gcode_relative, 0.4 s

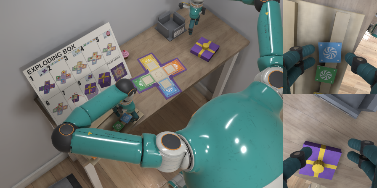R 600 -321 887, -1 -1 -100, 59 -80 0, 57, tips 0 -38 145, 12 37 146, -12 37 146. L 393 214 823, 2 1 -100, -92 -39 -3, 48, tips 0 33 145, 12 -32 147, -12 -32 147. Base. Camera -162 503 2021, 43 -29 -85, -56 -83 0

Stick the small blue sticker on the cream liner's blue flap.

T1 G91 G1 X0.0 Y0.0 Z0.0 A0.0 B0.0 C0.0 S57.8
T2 G91 G1 X0.7 Y-0.8 Z-10.4 A0.0 B0.0 C0.0 S48.1
